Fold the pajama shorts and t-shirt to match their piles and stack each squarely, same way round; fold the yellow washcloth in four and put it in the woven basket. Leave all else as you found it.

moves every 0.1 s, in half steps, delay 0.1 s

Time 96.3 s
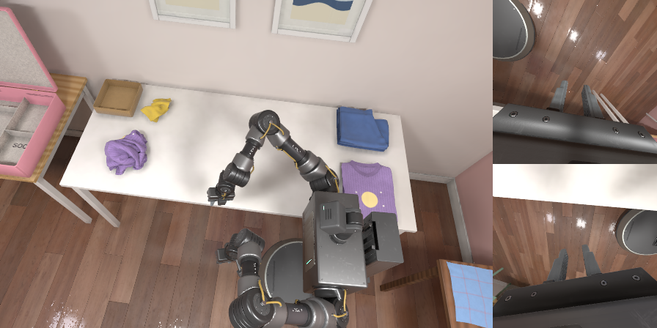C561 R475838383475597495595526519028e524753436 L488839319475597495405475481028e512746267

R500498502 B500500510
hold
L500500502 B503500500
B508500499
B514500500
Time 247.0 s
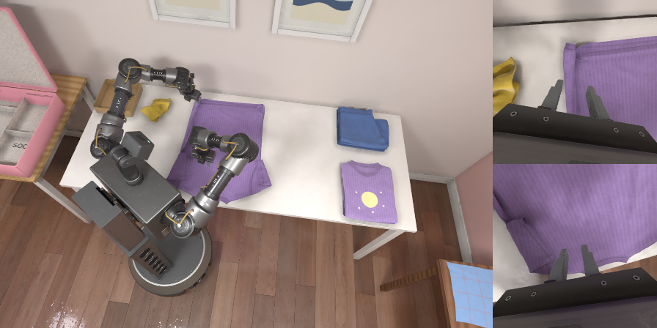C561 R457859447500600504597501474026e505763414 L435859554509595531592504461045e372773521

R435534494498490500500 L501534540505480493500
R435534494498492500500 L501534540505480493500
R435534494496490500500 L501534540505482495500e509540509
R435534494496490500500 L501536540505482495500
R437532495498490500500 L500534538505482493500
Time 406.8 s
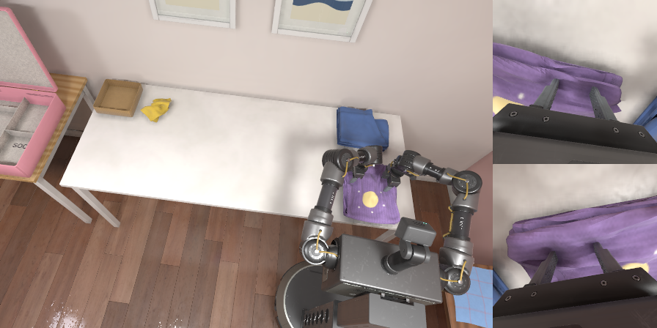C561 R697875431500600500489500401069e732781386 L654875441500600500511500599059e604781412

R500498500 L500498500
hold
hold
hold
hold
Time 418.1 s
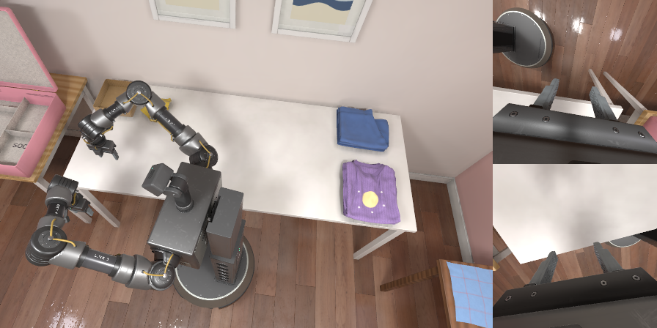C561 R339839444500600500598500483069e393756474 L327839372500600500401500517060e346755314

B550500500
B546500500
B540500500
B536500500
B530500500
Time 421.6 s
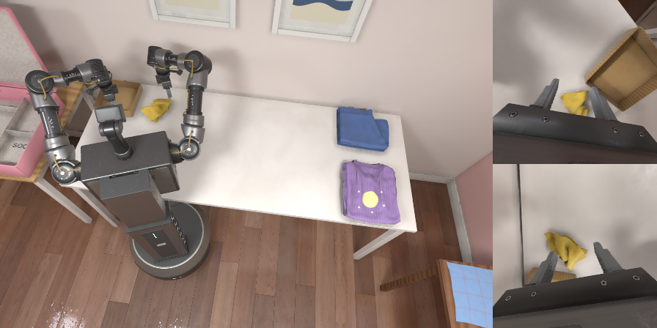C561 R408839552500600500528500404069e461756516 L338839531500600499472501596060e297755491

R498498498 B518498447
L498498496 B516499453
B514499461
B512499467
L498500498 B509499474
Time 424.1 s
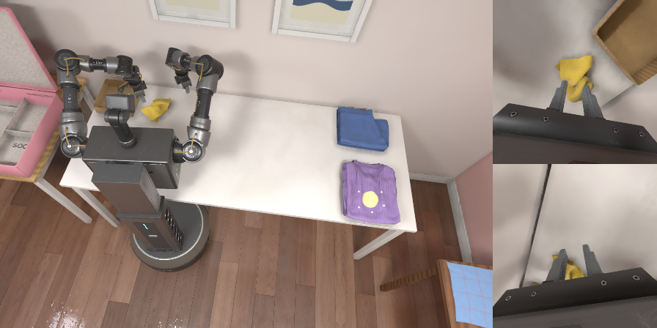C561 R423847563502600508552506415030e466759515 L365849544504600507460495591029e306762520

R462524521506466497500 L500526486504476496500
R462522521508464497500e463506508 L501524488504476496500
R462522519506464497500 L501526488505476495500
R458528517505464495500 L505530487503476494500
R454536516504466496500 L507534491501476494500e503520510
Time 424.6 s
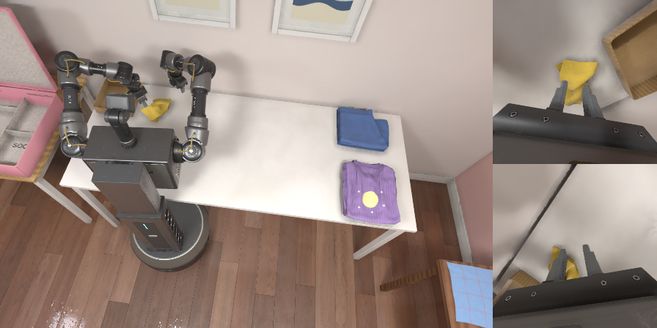C561 R414853568502599513576507435030e457761518 L365856540506599513441493581029e304767522

R449540514501466494500 L509538495501474494500
R449542514501466494500 L509538495501474494500
R447542514501464494500 L509538493501476492500
R449540514501464494500e451540512 L507536493501476492500
R449540512501466494500e451544512 L507538493501474494500
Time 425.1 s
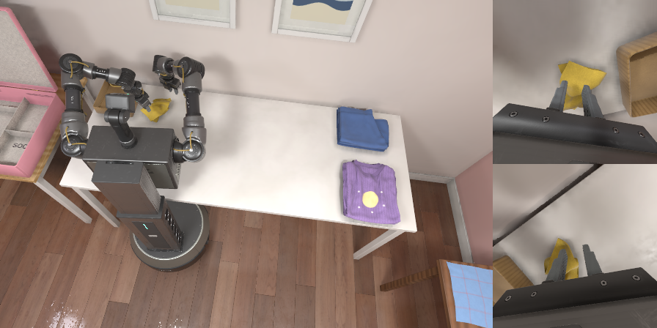C561 R401863571503599515592504461030e443768521 L368865539509598515425497566029e305773525

R449540512504466496500e455542509 L509536495501476494500
R459532511504472496500e463538508 L507530495502480496500
R471524507502480498500 L506520497502486496500
R484512504500490498500 L504510498502492498500
hold
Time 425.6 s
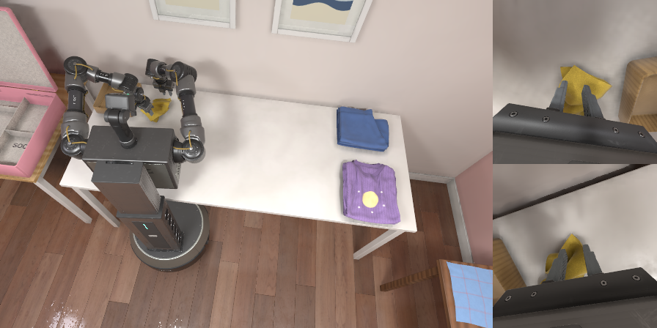C561 R391871574503599517599500483030e433778524 L369872538511598518415500552029e307780527

L500500500
hold
hold
hold
R498506500500500500522 L500506500
R498514500 L500512502
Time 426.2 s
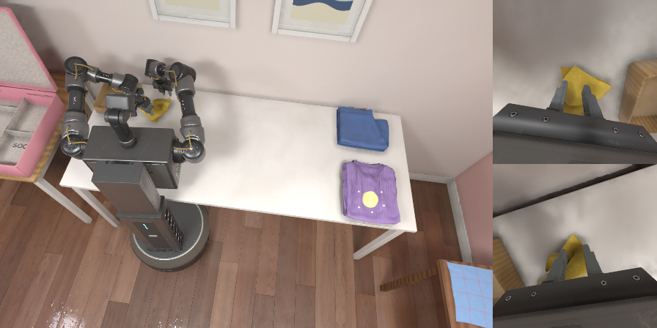C561 R391871574503599517599500484030e432779524 L369873538511598518414500552029e307780528

R496524502e503526506 L500520504
R496530504e505532507 L498526504
R496534504e503534508 L498530504
R496534502 L500528504
R496528502 L500524504
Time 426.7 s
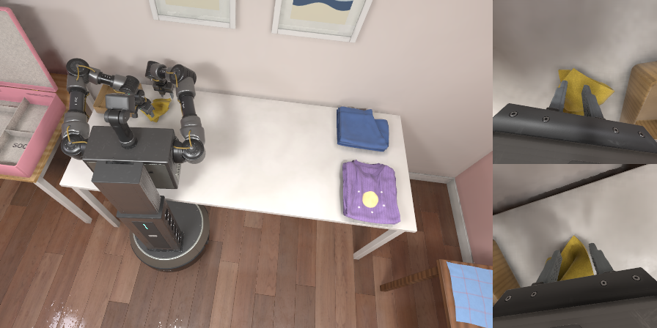C561 R390877575503599517599500484052e431784525 L369878539510598518414500552029e307784529

R498520502502500502500 L500518502
R500512500
hold
hold
L500500500
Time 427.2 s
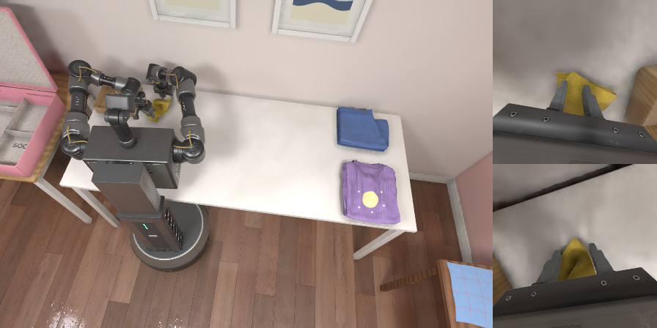C561 R390882575502598518599501484052e431788526 L369881539511598518414500552029e307787529

hold
R500500500 L500502500
R500502500 L500504500
R500506500 L500506500498500498500
R500510500500498498500 L500508500
R500512500 L500510500
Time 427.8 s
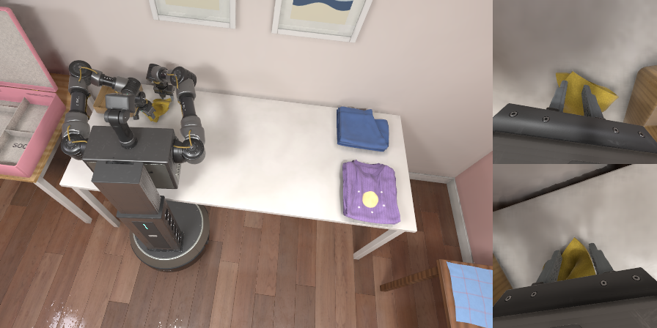C561 R390882575502598518599501484052e431788526 L369882540511598518414500552029e307788529

R498512500 L500510500
R500512500e500520504 L500510500
R500512500e502520504 L500510500
R500512500e502520504 L500510500
R500508502e498512502 L500508500
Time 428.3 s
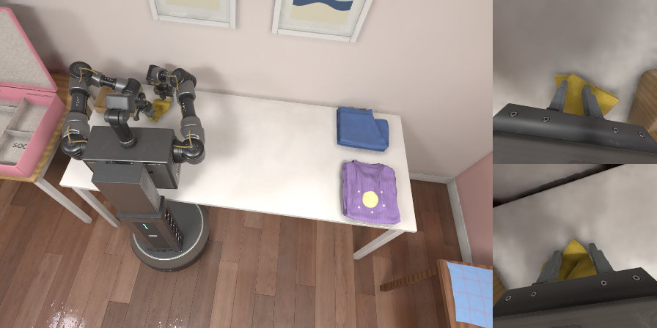C561 R389886575503598517599500485052e431792527 L369885540511598517414501552029e307791530

R500506500e496504500 L500506500
Re496502500
hold
R500500500 L500500500
hold
hold
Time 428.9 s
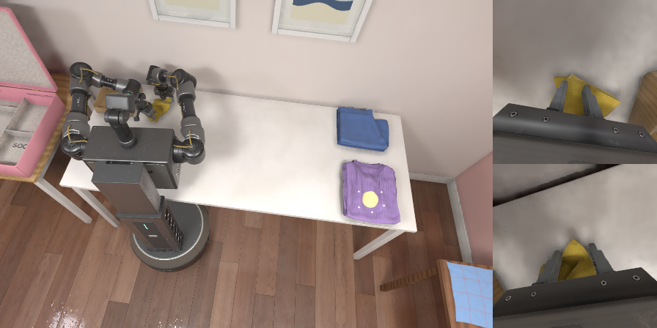C561 R389886575503598518599500485052e431793527 L369886540511598517414501552029e307791530

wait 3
L500502500
hold
hold
L500502500
hold
hold
R500502500500500500490 L500502500500500500490
R500502500500500500490 L500502500500500500490
R500502500500500500490 L500502500500500500490
R500500500500500500490 L500502500500500500491
R500500500500500500490 L500502500500500500491
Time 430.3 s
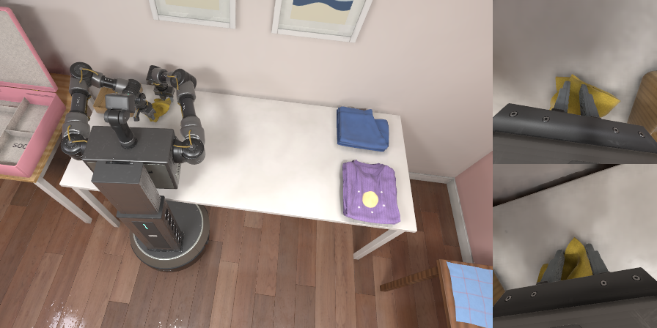C561 R389887575503598518599500485033e431793527 L369886540511598517414501552011e307791530

R502500500500500500490 L500502500500500500495
R502502500500500500490 L500502500500500500495
R500502502500500500490 L500502500500500500495
R500502502500500500490
R500500500500500498493
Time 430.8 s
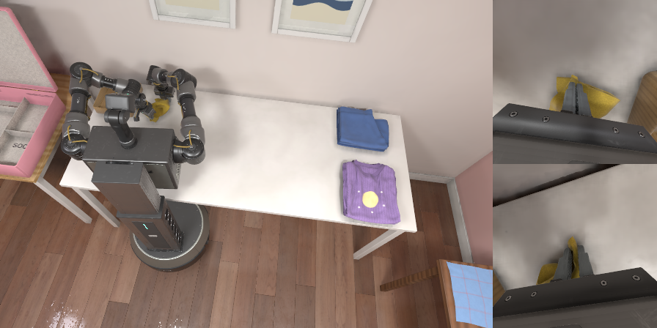C561 R389887575502598518599500485013e431793527 L369886540511598518414501552002e307791530

R500500500500500498494
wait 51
R500502502
hold
hold
hold
R500500500 L500498500
R502496500 L500496500
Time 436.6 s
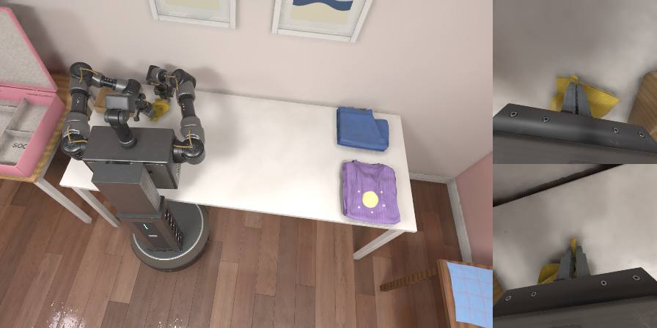C561 R389886576503598518599500485006e430793527 L369886540511598518414501552002e307791530

R502490500500500502500 L502490500
R502486498 L502488500
R502484498 L502484500
R502484498 L500484500
R500484498 L500482500
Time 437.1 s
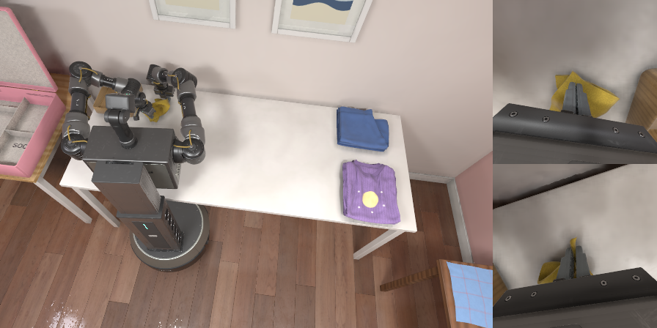C561 R390884575502598518599500485006e432791527 L370883540511598517414501552001e307789530

R500486498 L500484500500500502495
R502488498498500500500 L500488500
R502490498 L502490500
hold
hold
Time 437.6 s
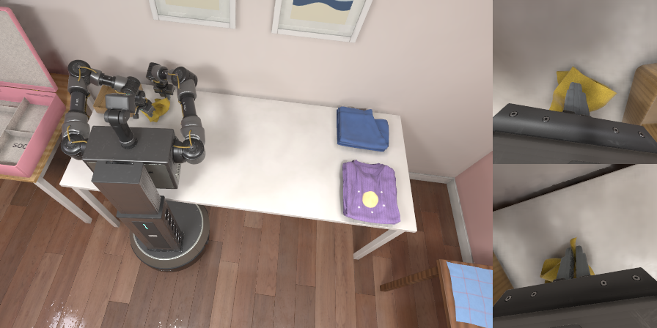C561 R390881575502599517599500485006e432789527 L370880540511598518414500552000e307787529

hold
R500500500
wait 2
L500502500500500500540
L498504500
L498506500
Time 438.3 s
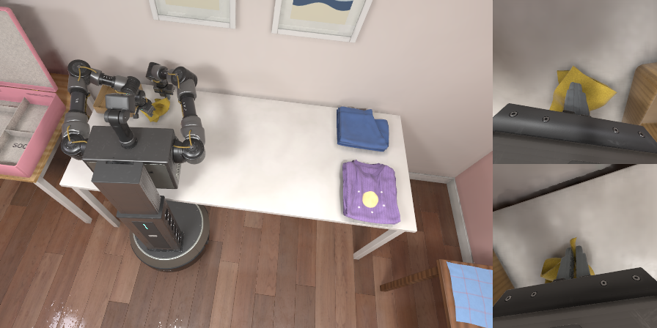C561 R390881575502599517599500485006e432789526 L370880540511598518414500552000e307787529

L500508500
L500510502
L500510502
L498510502
L498508502
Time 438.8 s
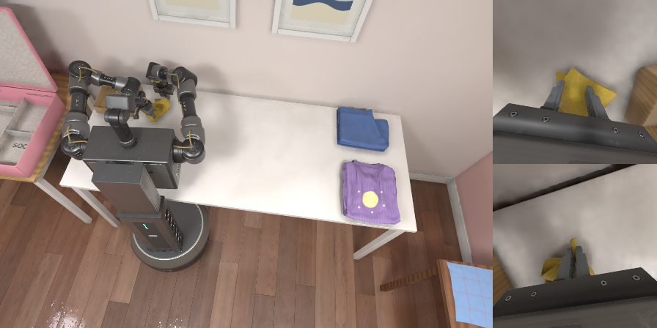C561 R390881575502599517599500485006e432789526 L369882540511598518414500552040e307788529

L500506502
L500504500
L500504500
hold
L500500500
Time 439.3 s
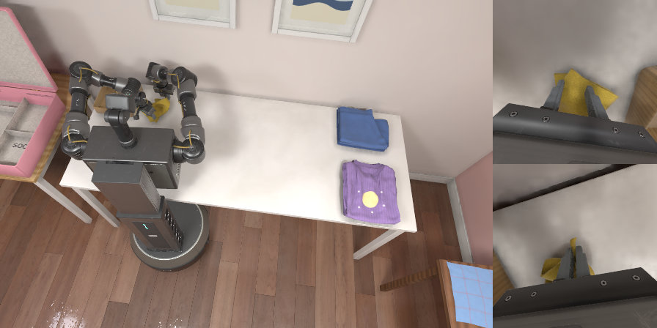C561 R390881575502599517599500485006e432789526 L369883540511598518414500552040e307790530

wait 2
L500500500
L500502500
L500504500
L500506500
L500508500
L500510500
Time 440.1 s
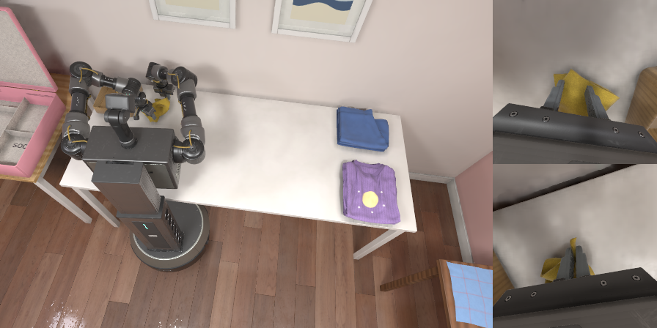C561 R390881575502599517599500485006e432789526 L369884540511598518414500552040e307790530

L500510500
L500508500
L500508498
L500500500
L500498500
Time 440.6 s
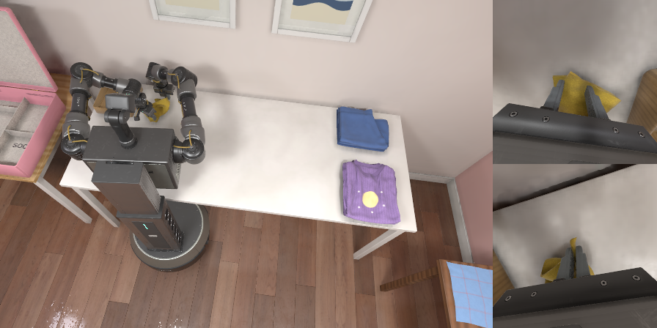C561 R390881575502599517599500485006e432789526 L369886541511598518414500552040e307792530

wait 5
L500502500
L500504500
hold
hold
hold
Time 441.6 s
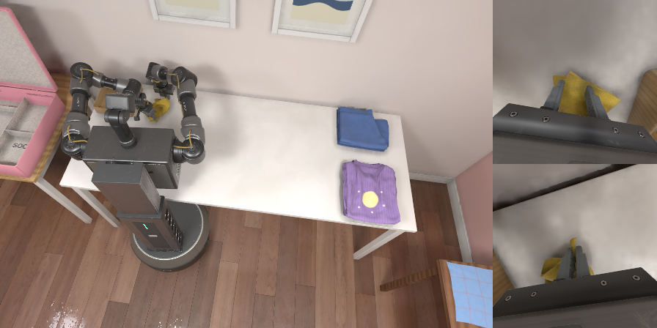C561 R390881575502599517599500485006e432789526 L369886541511598518414500552040e307792530

L500504500
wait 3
L500504500500502500490
L500504500500502500490
L500504500500500500490
hold
L500504500500500500490
L500504500500500500490
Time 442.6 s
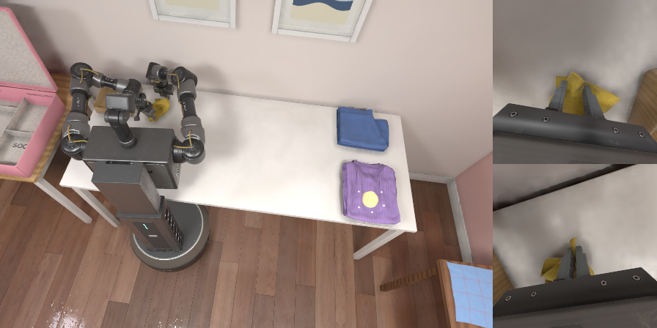C561 R390881575502599517599500485006e432789526 L369886541511598518415500552031e307792530

L500504500500500500490
L500504500498500500490
L500504500498500500490
L500504500500500500491
L500504500500500500494
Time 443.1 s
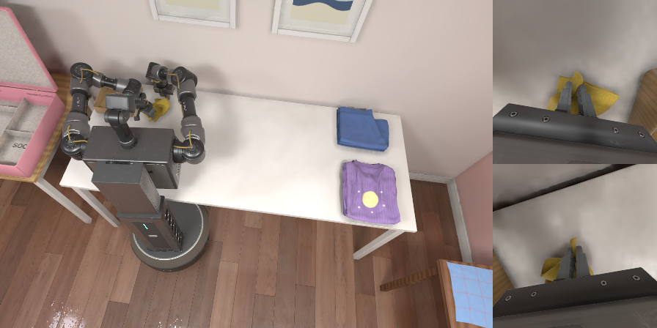C561 R390881575502599517599500485006e432789526 L369886541511598517415500552013e307792530

L500506500500500500494
hold
L500504500
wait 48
R500492500 L500496500
R502484500 L500486500
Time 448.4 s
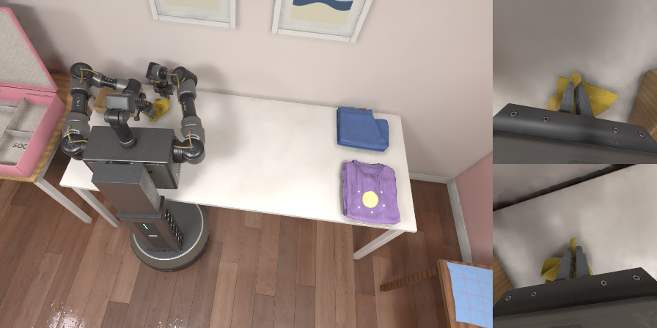C561 R390881575502599517599500485006e432789526 L369886541511598518414500552006e307792530

R504474500 L500470500500500500490
R504468500 L500458500
R506462497500504500500 L500452500500502500500
R510462497500508500500 L498452502500504500500
R518460498500514502500 L498452504500510502500
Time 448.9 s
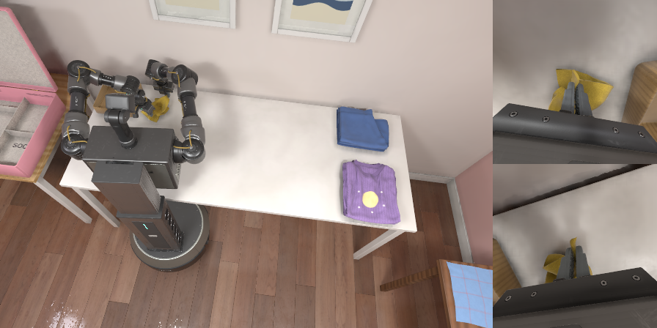C561 R391874575502599517599500484006e434784526 L369878541511598518415500552004e306787529

R526462495498520504500 L498452504500514504500
R528462495496524504500 L498454504499516506500
R530462494496526504500 L498454504499518506500e505458487
R526462495498526504500 L498454504501518506500
R528462495498524504500 L498456504501516506500
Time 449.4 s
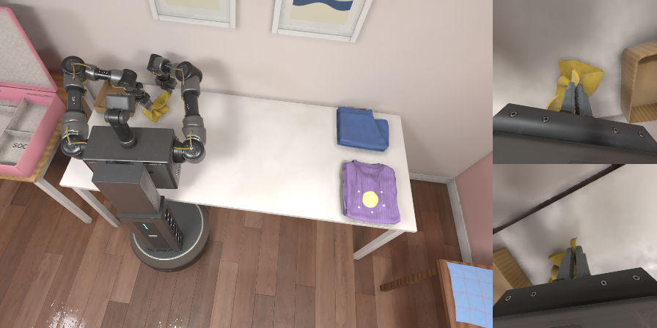C561 R397864573502599515594503465006e442777525 L369866542509598516422497563004e305775526

R521470493498520504500 L498462504500514504500
R518478496498514502500 L498472504498510504500
R508488499498508502500 L498486502500506502500
hold
hold
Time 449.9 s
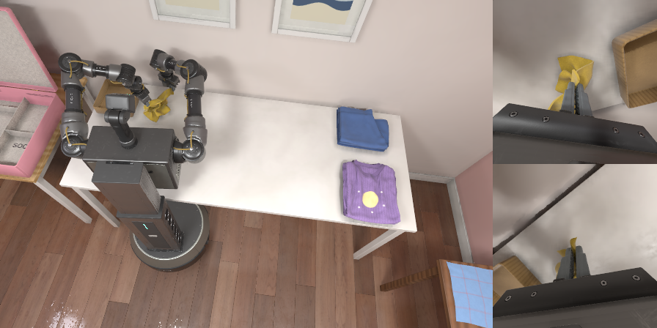C561 R401858573501599514588505453006e446775524 L368859543508599515428495569004e306771524

hold
hold
hold
hold
hold
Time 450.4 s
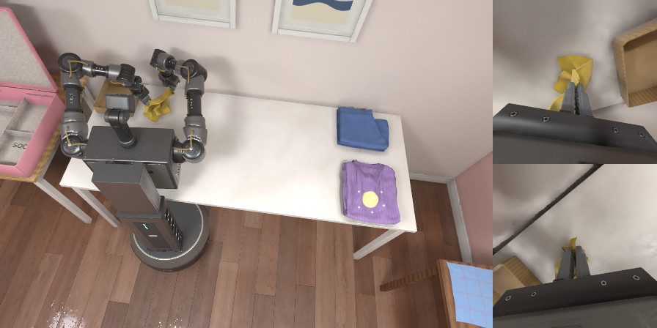C561 R401858573501599514588505453006e446775524 L368859543508598516428495569004e306771524

hold
hold
R505490495500506500500 L500490500500504502500
R513478492500514502500 L500478502500510502500
R523464487500522504500e525466489 L502464504498516504500
R528456483500528504500e528456483 L503456506498518504500
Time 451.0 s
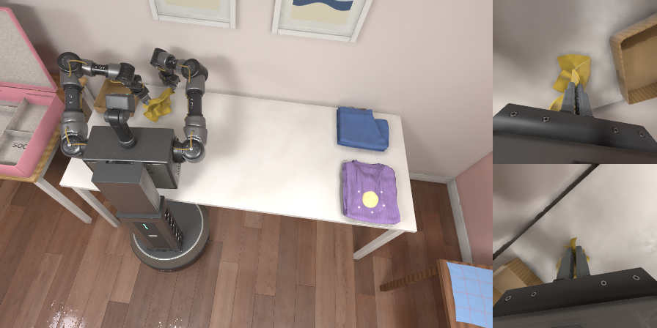C561 R403855572501599514585506448006e447774524 L368856543508599515431494572004e306770524

R530450482500532504500e530454480 L503450506501520506500
R528450483500532504500e528458481 L503450506501522506500
R530450482500532504500e528456479 L503448508501522506500
R530452482500534504500e528460479 L503450508499522506500e513454476
R530450482500534504500e527460475 L503450506501522506500e515444470
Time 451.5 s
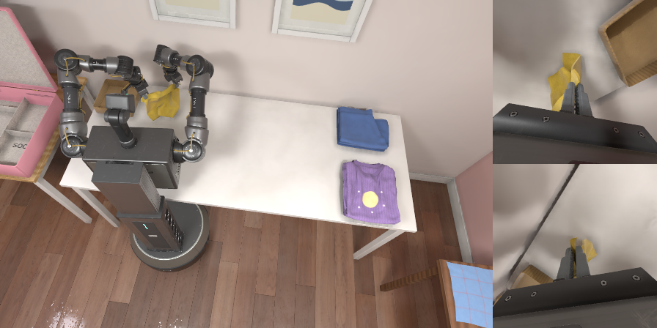C561 R410843567501599514568509427006e454763519 L369844545506599514445491583004e307762520

R530450482500532504500e523458473 L503448506501522506500e515448470
R530450480500532504500e525460473 L501448506500522504500e511460475
R525452477498530504500e523460471 L501450508500522504500
R521452473498528504500e518458468 L503452510500522504500
R519450472500528504500e518460468 L505452507501524506500
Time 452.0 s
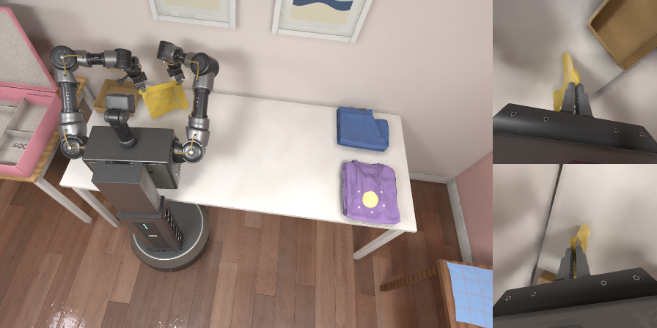C561 R417831562502599514545512412006e461753513 L369831547504599513462489592004e310750513

R517450470500528504500e518460466 L505452505501524506500
R516450468500528504500e516460464 L505450507501524506500
R517450470500528504500e516464464 L505452507500524504500
R517450470498528504500e518468466 L503452508500524504500
R517450470498528504500e516466464 L503450508502524504500e521466469
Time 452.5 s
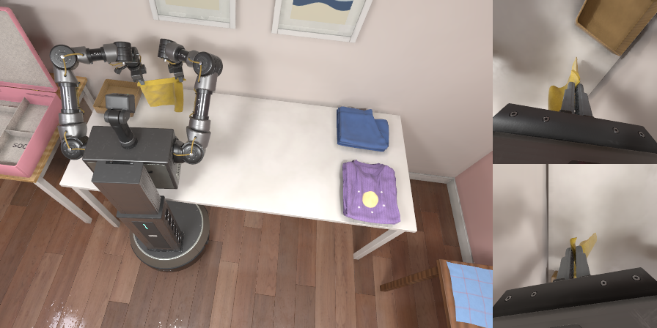C561 R422818554501599514520514403006e467741502 L371818549503599513484488598004e315742507

R518452468500528504500e511464460 L503450508503524506500e528460462
R518452468500528502500e513468460 L505450507503524506500e528464464
R518452468500526502500e514472464 L503452508500522504500e527472471
R515460476500522502500e511478471 L503462508500518504500
R512472482498518502500e507482473 L499472506500514504500
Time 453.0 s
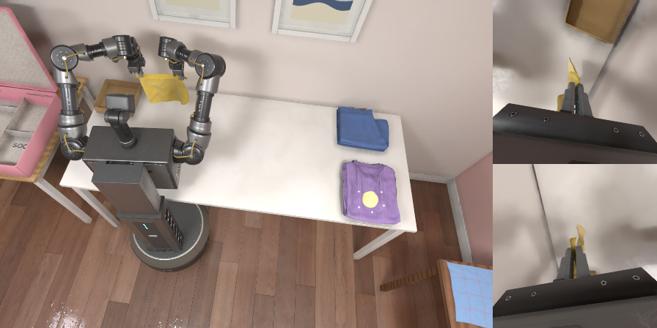C561 R425807547502599514499514401006e469735494 L372807550502599513503487599004e321735500

R507486491
L496494502
hold
hold
hold
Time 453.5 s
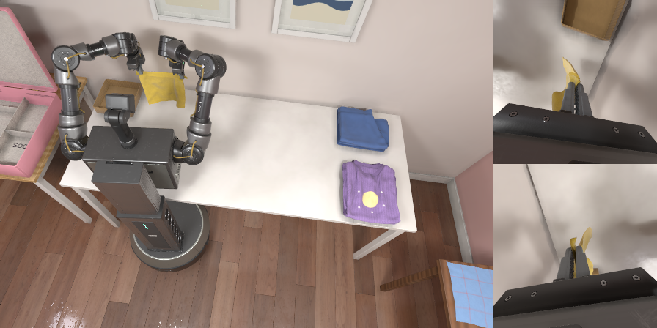C561 R426804545501599513493514401006e470733491 L372804551502599514507486599004e323733498

hold
hold
hold
hold
hold
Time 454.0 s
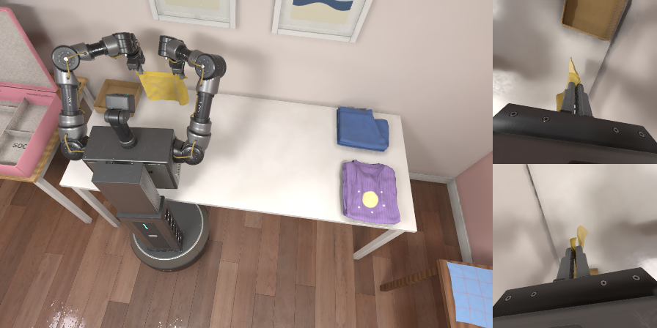C561 R426804545501599513493513401006e470733491 L372804551502599514507486599004e323733498

hold
hold
hold
hold
hold
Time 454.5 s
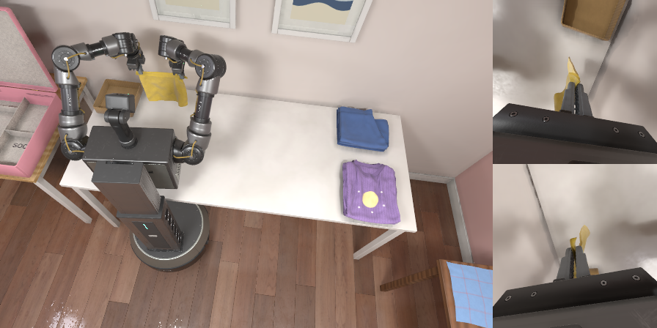C561 R426804545501599513493513401006e470733491 L372804551502599514507486599004e323733498

hold
hold
hold
hold
hold
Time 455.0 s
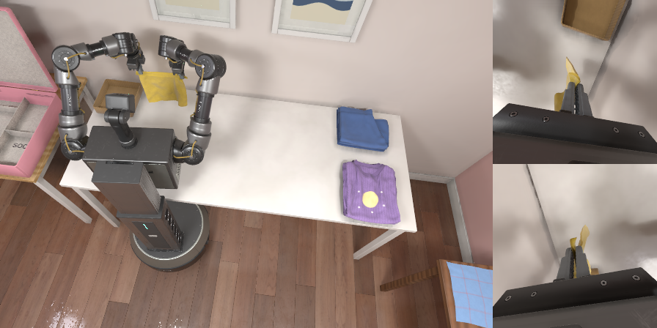C561 R426804545501599513493513401006e470733491 L372804551502599514507486599004e323733498

hold
hold
hold
hold
hold
